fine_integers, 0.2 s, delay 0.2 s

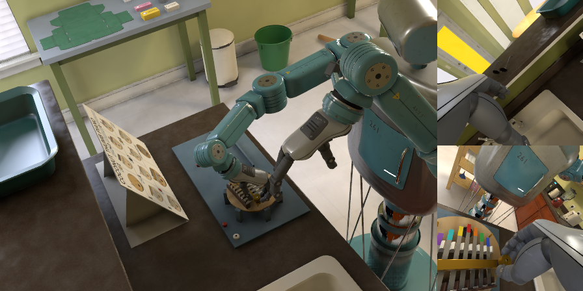R 508 -78 113, -1 2 -100, -86 51 2, 17, tips 16 28 125, 24 60 126, 6 61 125. L 564 240 525, 0 0 -100, -100 0 0, 96, tips 15 12 123, 21 -106 124, 4 -106 125. Base. Camera 876 701 1137, -25 -69 -68, -89 44 -13
50820,-7813,11334,15533,-27292,-386,1734,1579,2818,12457,2359,6022,12556,644,6082,12549,56393,24012,52453,22198,-22204,-12,9600,1519,1197,12310,2118,-10565,12424,410,-10618,12530,0,0,0

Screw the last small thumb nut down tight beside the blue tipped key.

50923,-7860,11365,9711,-29870,-25,13,1600,3725,12245,2293,5485,12447,652,5564,12395,56399,23982,52455,22194,-22204,-7,9600,1519,1197,12310,2118,-10565,12424,410,-10619,12530,-14,-12,3
